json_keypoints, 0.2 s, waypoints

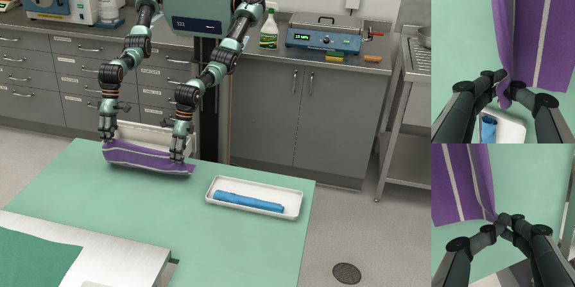R 764 -125 988, 41 5 -91, 91 0 41, 0, tips 0 -6 144, 12 2 147, -12 2 146. L 746 133 940, 37 -5 -93, -93 1 -37, 0, tips 0 7 146, 12 -3 147, -12 -5 148. Base. Camera 1990 641 1884, -80 -24 -55, -29 96 1
{"right": {"points": [714.6, -131.3, 1097.3, 754.8, -125.1, 983.9, 773.1, -125.2, 992.2], "thumb": [0.0, -6.2, 144.2], "index": [11.5, 1.5, 146.6], "middle": [-11.5, 2.0, 145.7]}, "left": {"points": [701.9, 139.1, 1051.9, 736.4, 132.8, 936.7, 755.0, 132.6, 944.0], "thumb": [0.0, 7.0, 145.9], "index": [11.5, -3.1, 147.1], "middle": [-11.5, -4.8, 147.5]}, "base": [0.0, 0.0, 0.000]}

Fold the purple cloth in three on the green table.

{"right": {"points": [717.2, -131.3, 1097.2, 759.1, -125.0, 984.4, 777.2, -125.1, 992.9], "thumb": [0.0, 16.9, 130.3], "index": [11.5, -17.8, 135.2], "middle": [-11.5, -15.3, 136.1]}, "left": {"points": [704.2, 138.9, 1051.1, 739.6, 132.6, 936.2, 758.1, 132.5, 943.6], "thumb": [0.0, -20.7, 128.8], "index": [11.5, 18.5, 135.0], "middle": [-11.5, 17.7, 135.1]}, "base": [-0.2, 0.0, 0.000]}
